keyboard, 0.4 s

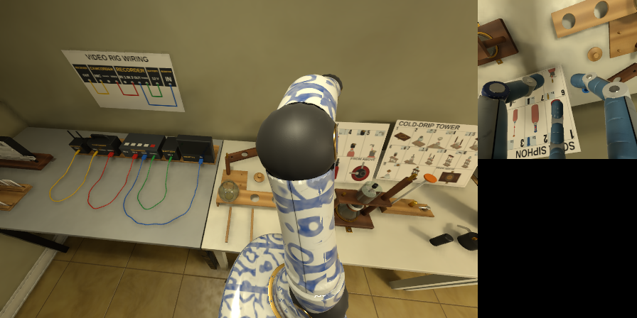R 227 494 434, 1 100 1, -61 0 79, 41, tips 0 -29 146, 25 14 146, -25 14 146. Base. Camera 1602, 0 77 64, 100 0 0

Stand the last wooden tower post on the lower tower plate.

> a88 f21 w32 x1
